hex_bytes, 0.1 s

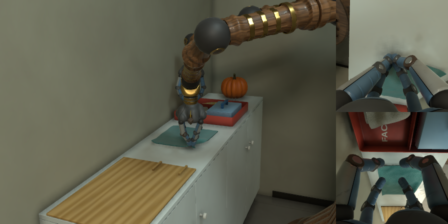R 97 488 1846, -6 99 -12, 34 -9 -94, 55, tips 0 -37 179, 37 0 179, 0 37 179, -37 0 179. L 78 592 1494, 0 99 10, -75 7 -65, 1, tips 0 9 181, 8 -1 183, 1 -12 181, -12 2 179. Base. Camera 1391, -1 29 96, 100 4 0

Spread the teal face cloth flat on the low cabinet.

7CB8978697D87DD7FFB7C8008008008008008008008008008008008007FD80580F7F08338A2FFF800800800800800800800800800800800800800800800
